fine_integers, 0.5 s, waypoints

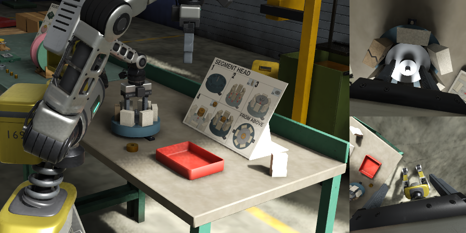R 341 18 485, 0 0 -100, 0 -100 0, 110. L 135 703 77, 0 0 -100, 84 54 0, 62. Base. Camera 364 -1327 798, -4 94 -34, 100 5 4
34055,1763,48540,-31412,-2,-6,11000,13539,70317,7668,-15016,-27584,-28,6232,0,0,0

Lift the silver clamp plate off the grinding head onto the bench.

34054,1768,48535,-31415,-4,-4,11000,13547,70317,8461,-15015,-27584,-33,3032,0,-1,-2
